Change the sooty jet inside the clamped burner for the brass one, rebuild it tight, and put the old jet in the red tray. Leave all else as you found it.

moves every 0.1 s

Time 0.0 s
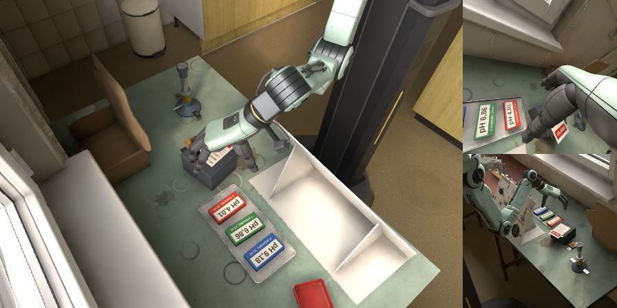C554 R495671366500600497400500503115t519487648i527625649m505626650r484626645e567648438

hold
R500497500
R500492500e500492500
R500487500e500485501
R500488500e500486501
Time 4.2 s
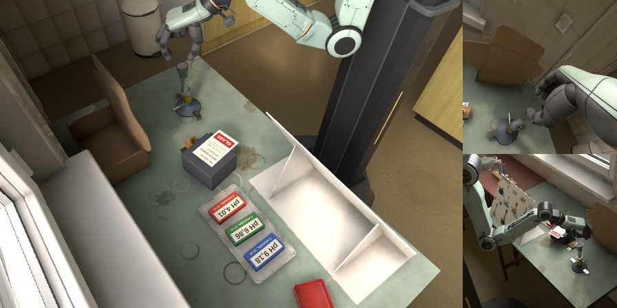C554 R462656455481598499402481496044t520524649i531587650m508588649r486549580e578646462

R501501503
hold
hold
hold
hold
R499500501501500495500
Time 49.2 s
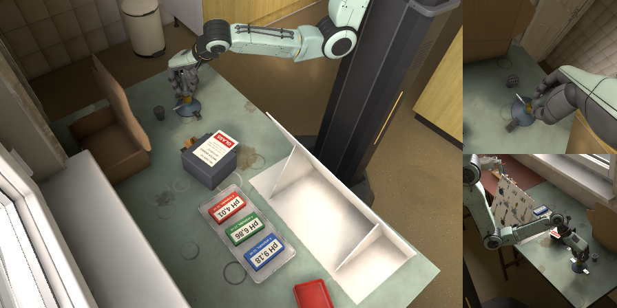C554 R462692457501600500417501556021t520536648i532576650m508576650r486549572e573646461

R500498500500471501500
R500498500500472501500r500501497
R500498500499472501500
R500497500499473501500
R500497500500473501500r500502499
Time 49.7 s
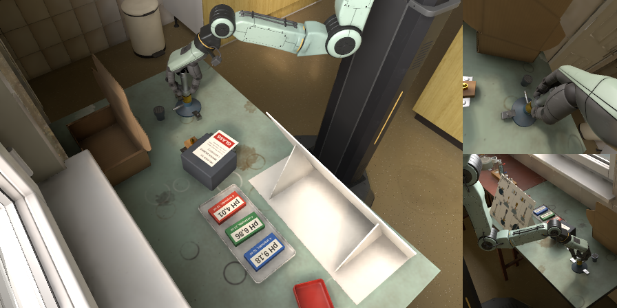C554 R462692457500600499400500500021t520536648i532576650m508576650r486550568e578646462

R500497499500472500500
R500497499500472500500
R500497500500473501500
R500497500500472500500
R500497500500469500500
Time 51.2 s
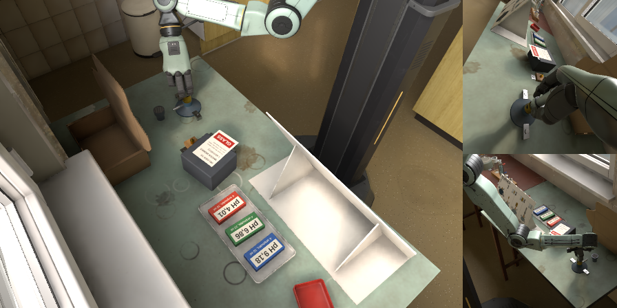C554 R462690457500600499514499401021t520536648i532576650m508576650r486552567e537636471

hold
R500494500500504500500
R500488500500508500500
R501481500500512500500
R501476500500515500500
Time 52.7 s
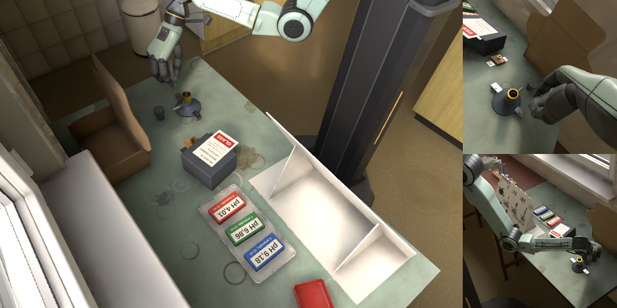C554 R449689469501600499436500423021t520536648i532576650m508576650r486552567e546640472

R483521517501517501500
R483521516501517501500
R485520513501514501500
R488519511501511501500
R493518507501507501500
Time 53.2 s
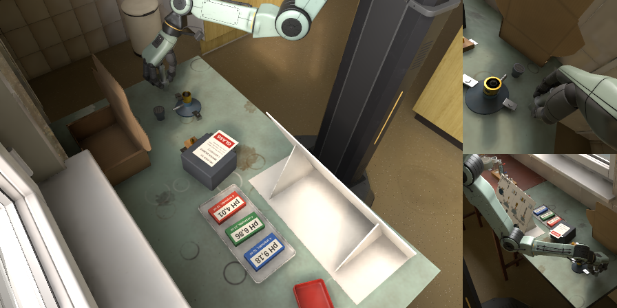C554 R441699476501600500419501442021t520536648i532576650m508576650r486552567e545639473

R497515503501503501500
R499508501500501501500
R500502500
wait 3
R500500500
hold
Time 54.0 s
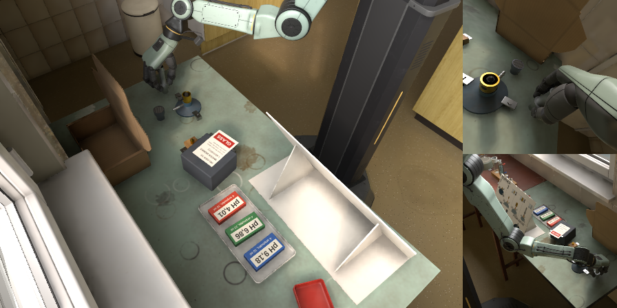C554 R440703477500600500417500444021t520536648i532575650m508576650r486552567e545639473

hold
hold
R500499500
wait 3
R501501500t500519495i497490497m500491497
R501502500t500505499i499497499m500497499
Rt500499500i501500500m500501500
Ri501501500
Ri500501500m500501500
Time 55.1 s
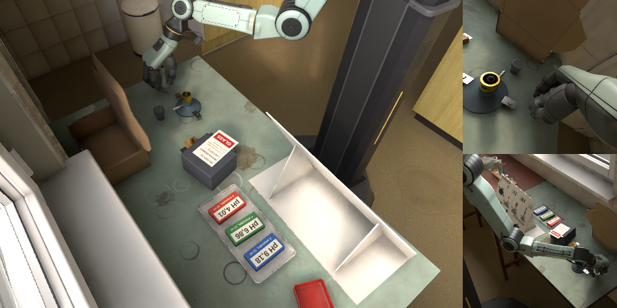C554 R440703477500600500417500444024t520533649i533577650m508577650r486552567e545639473

Rt500500499
Rt500497500i500503500m500503500
R500498500t500493500i499508500m500508500r500498504
R500486500500501500500r500499506
R500472500t500497500i499504500m500504500r500499506
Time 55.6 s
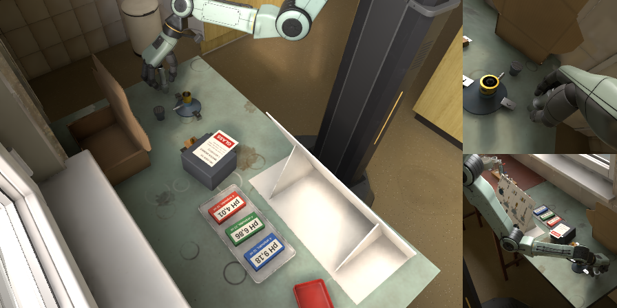C554 R440699477500600500416500445039t520527648i531585650m508585650r486551572e545639473

R500460499500502500500r500499506
R500452499r500498505
R500451499500502499500r500498505
R501455498500503499500
R505464494500506499500
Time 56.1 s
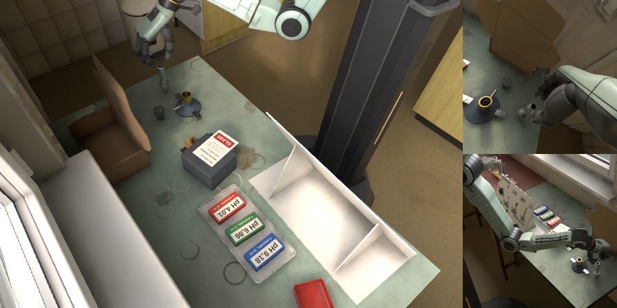C554 R441676477500600500414500449039t520527648i531585650m508585650r486548579e545639473

R510474490500508499500
R516489485500511500500
R521503481500514500500
R525518476500516499500
R527528474500517500500
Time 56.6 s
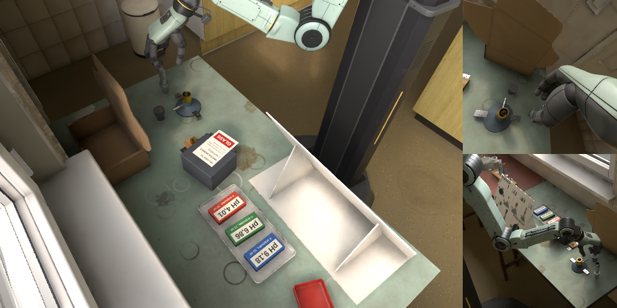C554 R452675466501600500404501473039t520527648i531585650m508585650r486548580e558644467

R527534475500517500500
R525535477500516500500
R518535484500511500500
R511534491500506500500
R505530496500503500500
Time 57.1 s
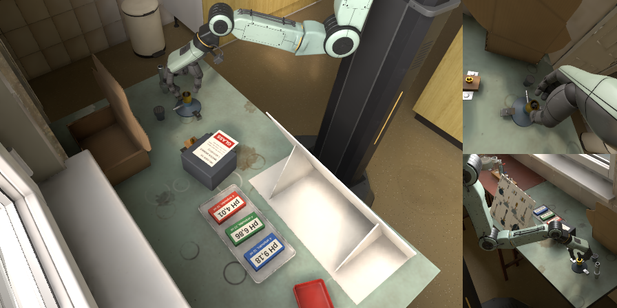C554 R462694457501600500400501495039t520527648i531585650m508585650r486548580e577646463

R501522499
R500512500
hold
hold
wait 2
Rt500503500i499496500m500496500
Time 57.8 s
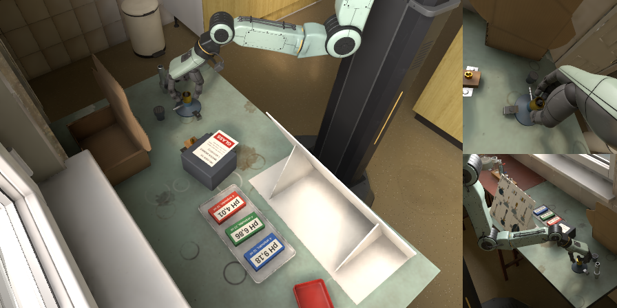C554 R462698457500600500400501495039t520527648i531585650m508585650r486548580e578646462

R500499500t500506500i499493500m500493500
Rt500509500i500490500m501490500
R500499500t500509500i500495500m501494500
R500499500t500503500i500495500m500495500
Ri499497499m500498499
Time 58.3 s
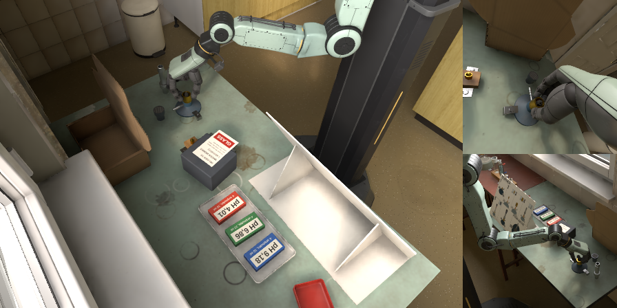C554 R462698457500600500400500495023t519534649i531576651m508576651r486548580e578646463

Rt501507497i499495498m499495497r500501497
R500498500t502514496i499493498m499494497r500500496
R500487500t502515496
R500476500499501501500i499492498m500494498r500500497
R499473500m500493498r500500497
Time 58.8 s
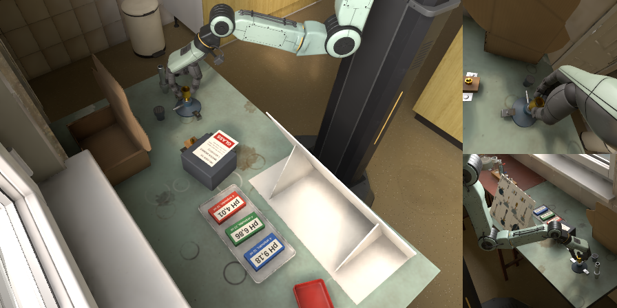C554 R462691457500600500400499496021t520536648i531576650m508575649r486549575e578646463

R496477501r500500497
R488486501r500501497
R480496502t501514496i499491497r500501497
R472507503
R466515503500501500500r500501497
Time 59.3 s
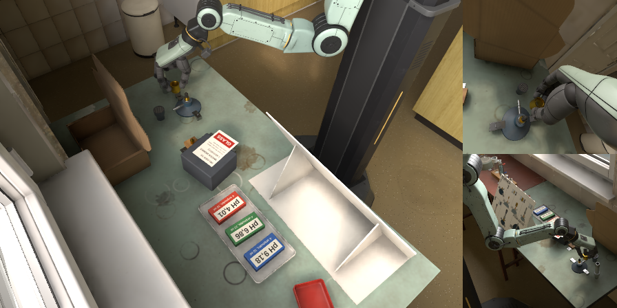C554 R452688458500600499400500496020t519535648i531575650m508575650r486550570e568646463

R462520504
R460522504501501500500
R461521504i498492498r500502499
R464520503500501501500
R471519503
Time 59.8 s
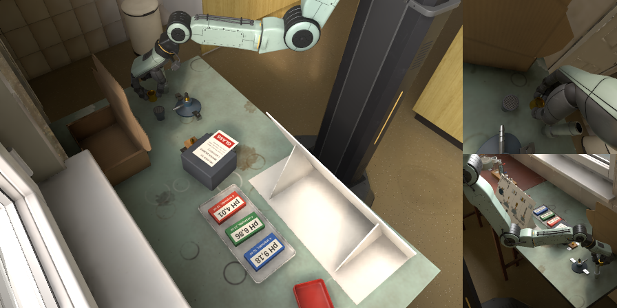C554 R431700460501600500400501498020t519535648i531575650m508575650r486552568e548641463

R479517502
R488516501
R495514500
R499508500
hold
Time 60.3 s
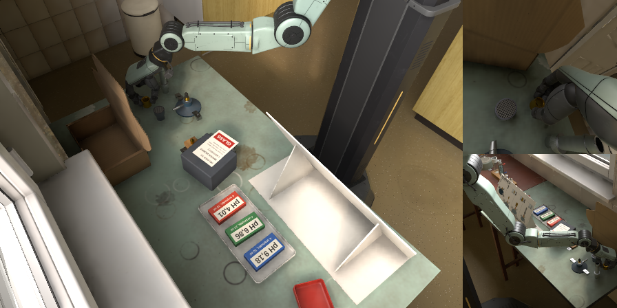C554 R426707461500600500400500498020t519535648i531575650m508575650r486552568e542639464

hold
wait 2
Rt501507499i499496499m500497499
Rt501500500i500499500m500499500
Rt500499500i500501500m500501500
hold
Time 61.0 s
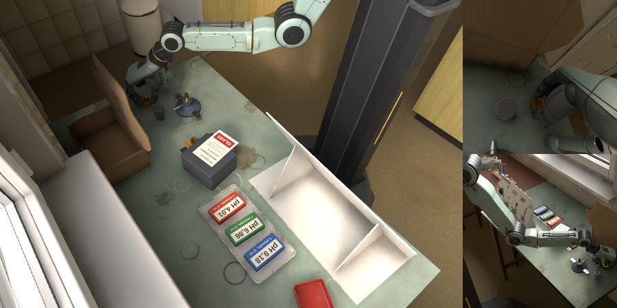C554 R426707461500600500400500498023t519533649i531576650m508575650r486552568e542639464

Rt500500499i500501500m500501500
R500498500i500501500m500502500
R500487500t500496500i500506500m500506500r500500501
R502475500t500495501m500507500r500498505
R509469499m500504500r500499506
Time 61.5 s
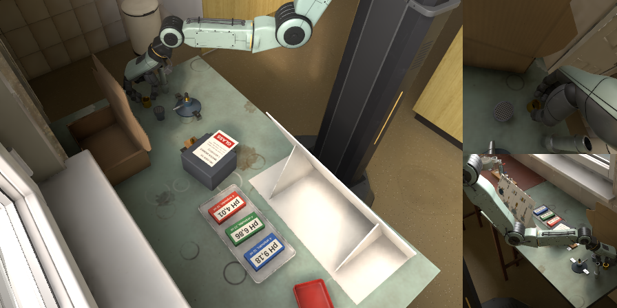C554 R427701461500600500400500498032t519530648i531582650m508581650r486551569e543639464

R517469498t500499501r500499506
R528476496t500501500r500499506
R538484495500499499500r500498505
R544491495r500498504
R546494495500499500500
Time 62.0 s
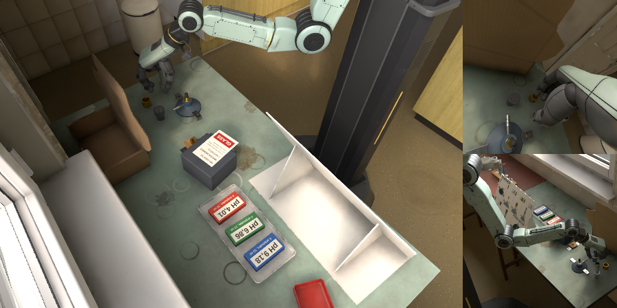C554 R443689459500600500400500498034t519530649i531583650m508583650r486549579e559644463

R543497496
R538500496500499499500
R529508497
R520515498
R510518499
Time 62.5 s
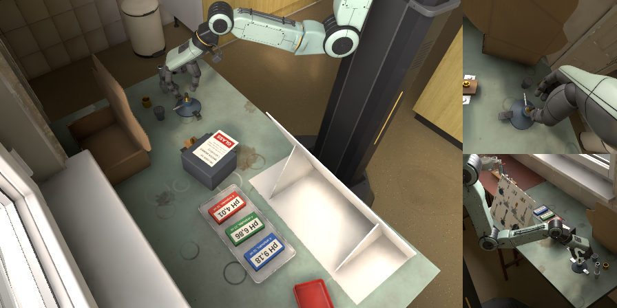C554 R461690457499600500400499496034t519530649i531583650m508583650r486548579e577646462

R503518499
R500511500
R500503500
hold
hold
hold
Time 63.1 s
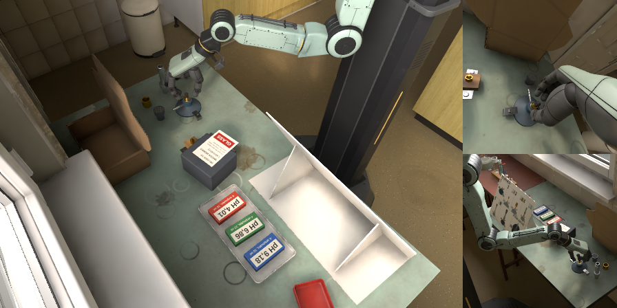C554 R462696457500600500400500496034t519530649i531583650m508583650r486548580e578646462

Rt500504500i500495500m500496500
R500501500500499500500t500505500i500493500m500494500
Rt500505500i500493500m500494500
R500500501t500505500i500493500m500494500
Rt500504500i500493500m500494500
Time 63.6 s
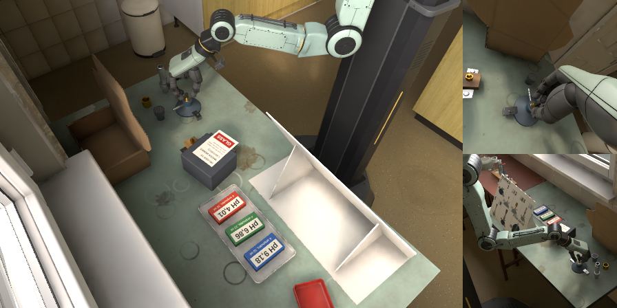C554 R462696457500600500400500495018t519536649i531573651m508574650r486548580e578646462

Rt500504500i500493500m500494500
Rt500504500i500493499m500494499
Rt500505500i500493499m500494499
Rt500505500i500494500m500495500
Rt500505500m500496500
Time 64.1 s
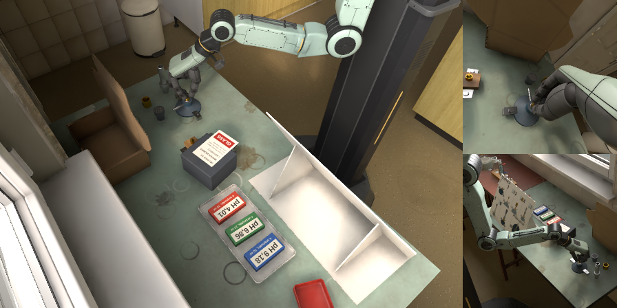C554 R462696457500600500400500495003t520542649i531564651m508566650r486548580e578646462

Rt500501500i499499500m501500500
Rt500504498i499498498m500499498r500500499
Rt501508497i499496498m500497498r500500497
Rt501510497i499495498m499495498r500500496
R500498500499499500500r500500496
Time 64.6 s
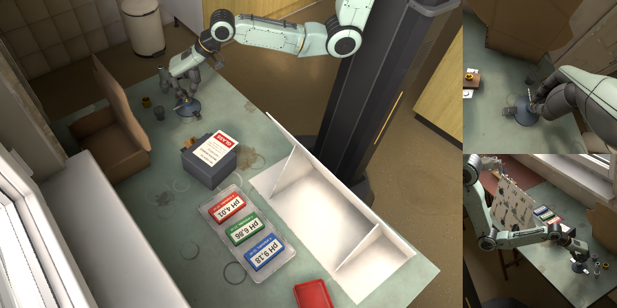C554 R462696457500600500400500495001t520544648i531563650m508566649r486548577e578646462

R501489500499497499500i498495498r500500497
R501478500500495499500i498494498r500500497
R502467495501492498500r500501497
R505460489501489497500
R510463478501487497500r500501497
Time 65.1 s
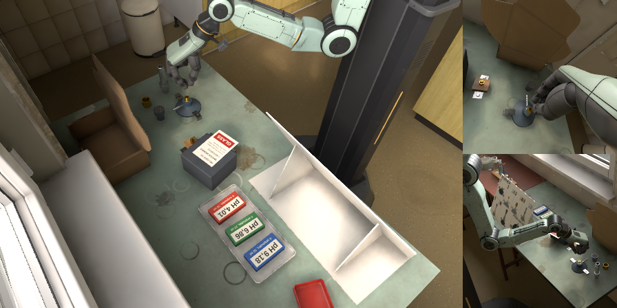C554 R464680454502600501402503481000t520545648i531563650m507565649r486549572e575646463

R516471467501486497500
R521483458501486497500r500501497
R523494454501487497500
R524500452500488496500
R524502452500489496500r500502499
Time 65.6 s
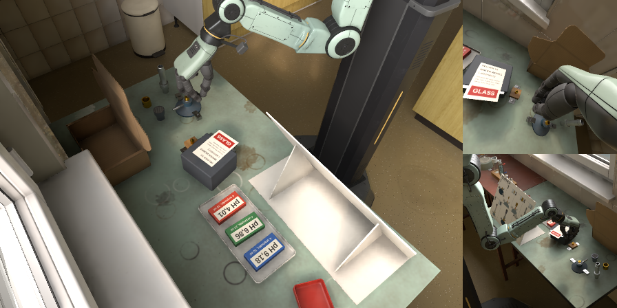C554 R477674430507600505410509457000t520545648i531563650m507565649r486550568e576646462

R524503452500489497500
R524503452500488498500
R525502451500488497500
R525502451500488497500
R524503452499489497500
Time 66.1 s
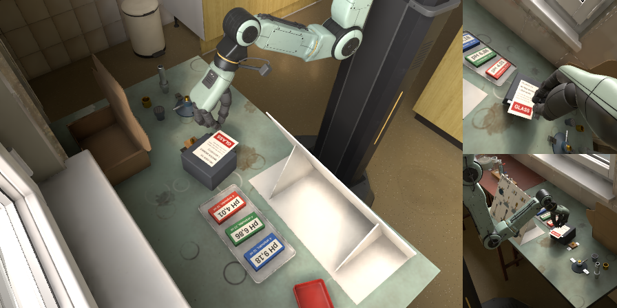C554 R491676404510599509422513439000t520545648i531563650m507565649r486552567e576646460

R524503452499489497500
R524503451500489497500
R525502451500489497500
R525502451500488497500
R524503451500488497500
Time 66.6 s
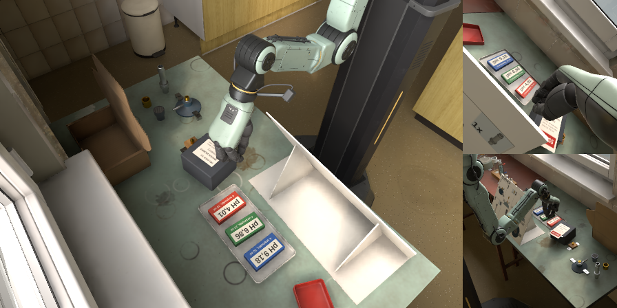C554 R503677380513598512436518425000t520545648i531563650m507565649r486552567e571646453

R524503451500489497500
R525502452499489497500
R525502452499489498500
R524503451500489498500t500508498
R525503451500488497500
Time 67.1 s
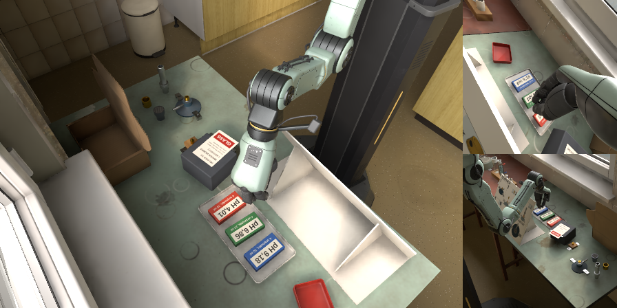C554 R519678351514597517457522412000t519545648i531563650m507565649r486552567e565643440

R525502451500488497500
R524502451500489497500
R524502451499489497500
R525502452499489498500
R525502452500489498500
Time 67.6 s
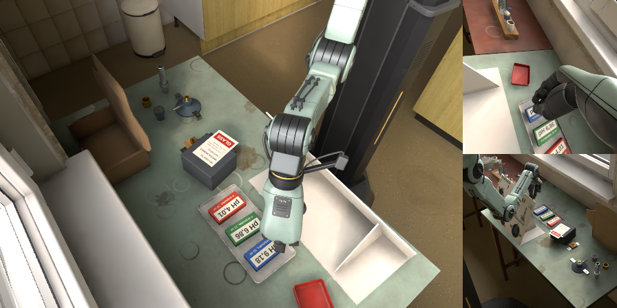C554 R533680325514597522478525406000t519545649i531563650m507565649r486552567e561636421

R525502451500489497500
R524503451499489497500
R522505456499490498500
R520508461499491498500
R516515470499493499500
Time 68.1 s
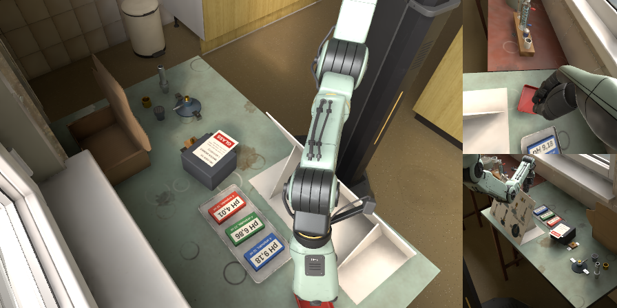C554 R545683302514596526498527404000t519545649i531563650m507565649r486552567e560622400

R511522479499496499500
R506523488499498499500
R502519495
R500511499
hold
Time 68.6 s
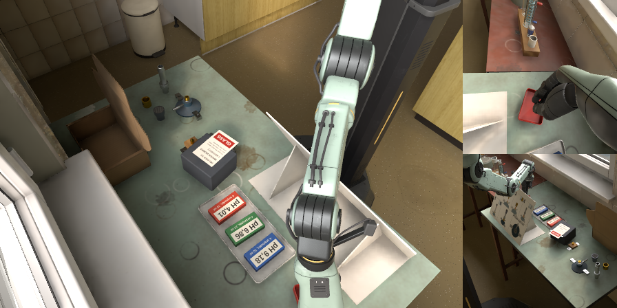C554 R547692297514595527502527404000t519545649i531563650m507565649r486552567e559615392

R500500500
hold
hold
hold
R497510499500500501500
R495521499
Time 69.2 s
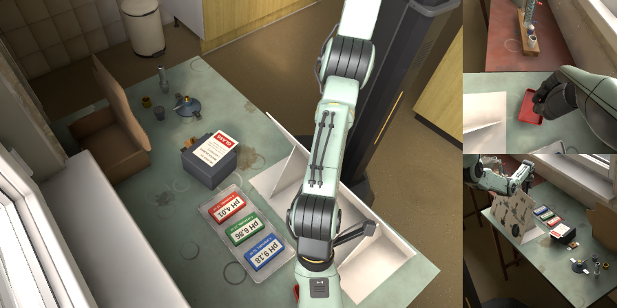C554 R547694297513596526501526403000t519545649i531563650m507565649r486552567e559615392

R495523499
R497521499
R499516499
R500512500
R500506500
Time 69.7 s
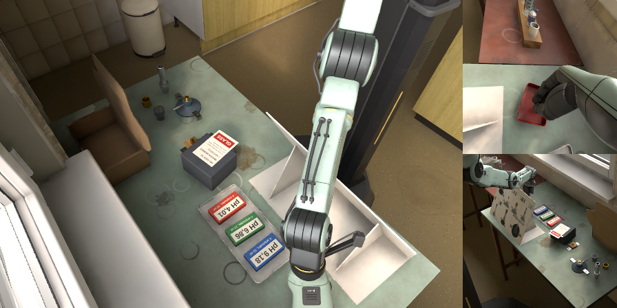C554 R546705297513596526501526404000t519545649i531563650m507565649r486552567e556607386

hold
hold
Rt500506498i499496499
Rt500502499i500499499m500499499
Rt500499500i500500499m500501500
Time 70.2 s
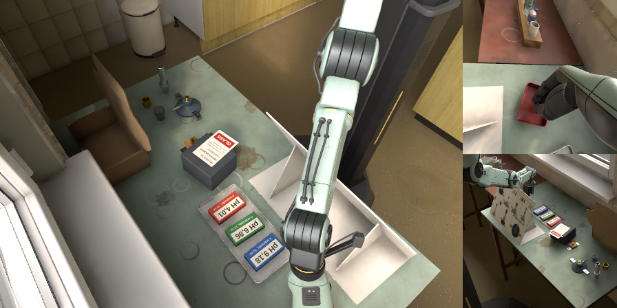C554 R545705297513596526501526403001t519544648i531563650m507565649r486552567e556607386

Ri500501500
Rt500499500i500501500m500501500
R500499500t500499500i500501500m500501500
R500492500500501500500t500497500i499503500m500503500
R500485501500502501500t500494500i499509500m500508500r500498503
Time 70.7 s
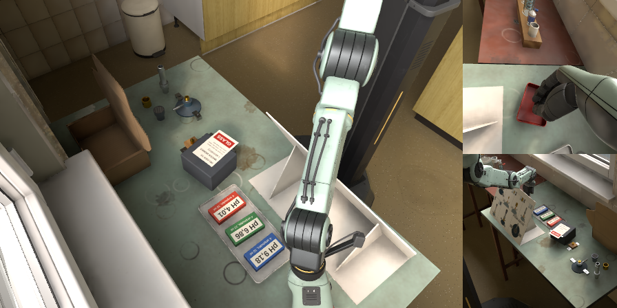C554 R545704297513596526500526403006t519542649i531565650m507568650r486552567e557609387

R500482501500502501500t500493500i500513500m500510500r500497507
R499480502499502501500t500496500i500508500m501506500r500497508
R497477505499503501500r500499507
R496476508499504501500r500499505
R495474509499505501500
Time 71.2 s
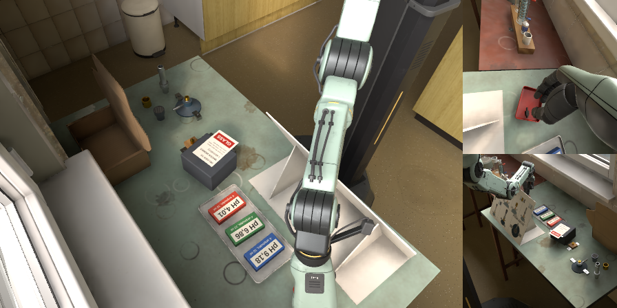C554 R544692298512597523494524403021t519536649i530576650m508576650r486549578e560620397

R491475516499505501500r500500502
R486478523499506502500
R483482529499506502500
R478487536498507502500
R474493542498508502500
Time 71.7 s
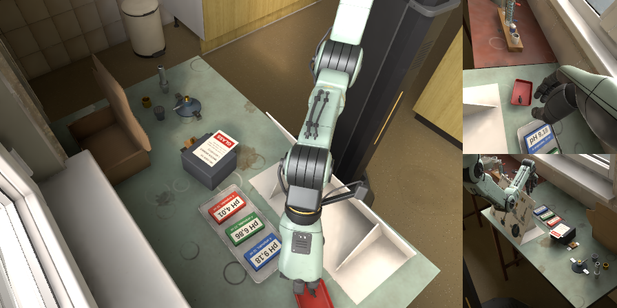C554 R538681310511598518484520403021t519536649i530576650m508576650r486549579e561631412

R472497546498508503500
R472499547498508503500
R472499546499507502500
R472499546499507502500
R471499546498508503500
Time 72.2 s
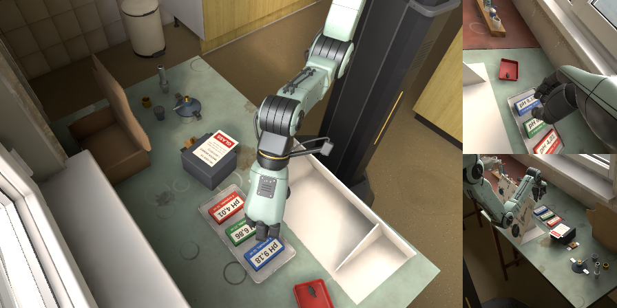C554 R522679334509599511468514406021t519536649i530576650m508576650r486549580e563640432

R471499546498508503500
R472498546498508503500
R472499546499508503500
R472499546499507503500
R472499546498507503500
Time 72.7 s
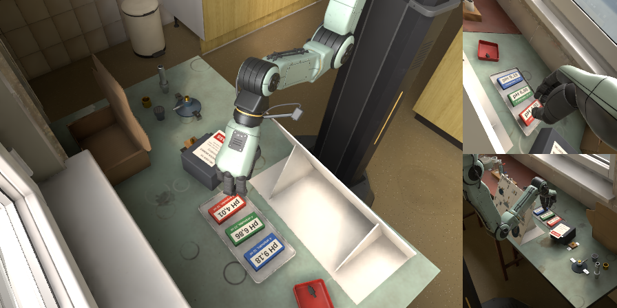C554 R505678362505600505452506412021t519536649i530576650m508576650r486549580e568645448

R472499546498508503500
R472498546498508503500
R472498545498508503500
R472499545499508503500
R472498545499508503500
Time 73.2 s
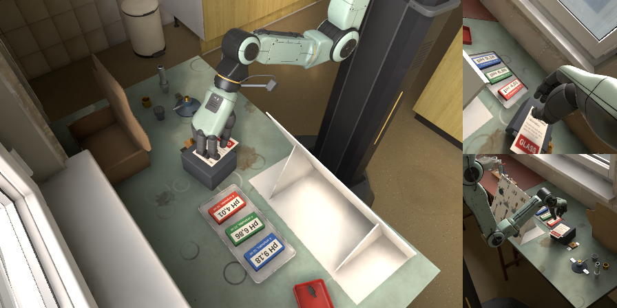C554 R489677387500600499440499420021t519536649i530576650m508576650r486549580e573646458

R473499545498508503500
R472502545498508503500
R473507544498508503500
R477518538499506502500
R482528530499505502500
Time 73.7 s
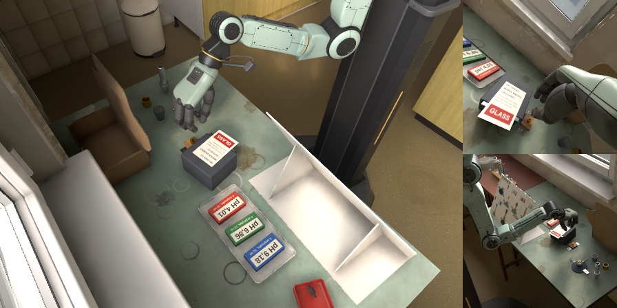C554 R474680411495600495429493430021t519536649i530576650m508576650r486549580e575646461

R488532520500504502500
R494531511
R498525504500501501500
R499518501
R500510500
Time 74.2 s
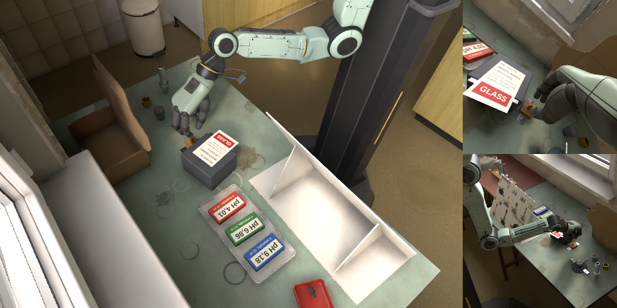C554 R470695417493600494427491433021t519536649i530576650m508576650r486549580e577646462

hold
hold
R500500500
hold
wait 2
R498506498
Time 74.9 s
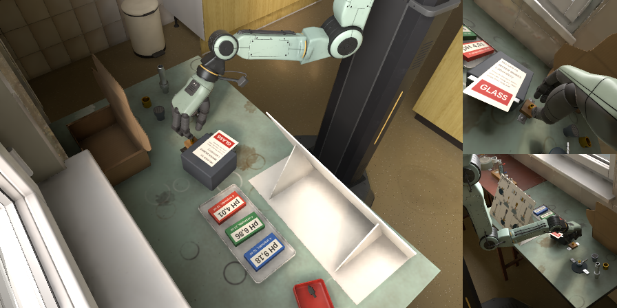C554 R470695417493600494427491433021t519536649i530576650m508576650r486549580e577646462

R496513497500499499500
R496515497
R498514498
R500513499
R500511500
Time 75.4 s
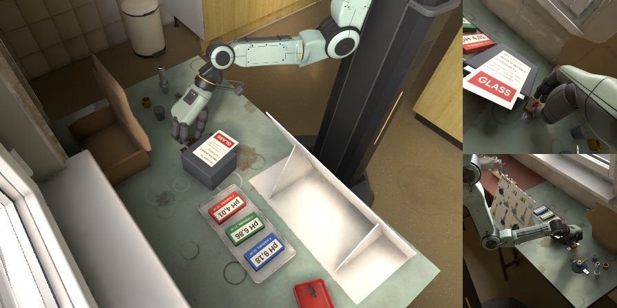C554 R469704416494600494427492432021t519536649i530576650m508576650r486549580e575646461

R500506500
hold
hold
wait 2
Rt501503500i501497500m500497500
Rt501505500i501495500m500496500
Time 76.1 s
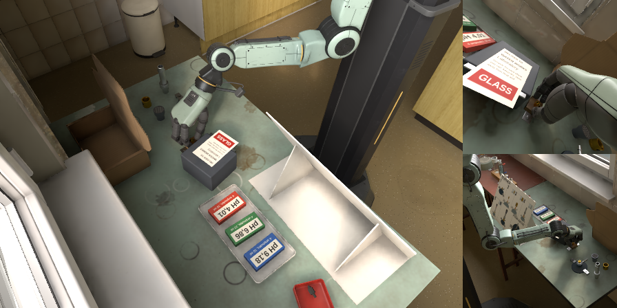C554 R469705416494600494427492432020t519537649i530575650m508576650r486549580e575646461

Ri500495500m500496500
Rt500504500i500495500m500495500
R500500500500500501500t500505500i500495500m500496500
Rt500505500i500495500m500495500
Rt500501500i500494500m500495500
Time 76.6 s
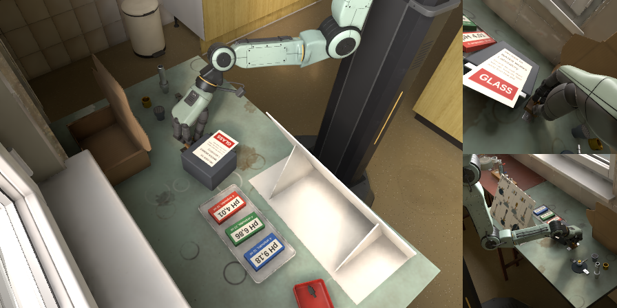C554 R469704416493600494427491432007t520541649i531567650m508568650r486549580e576646461

Ri500494500m500495500
Rt500505498i499499499m500500499
Rt500510498i499499499m500500499r500500498
Rt501514496i499498498m499498498r500500496
Ri499496498
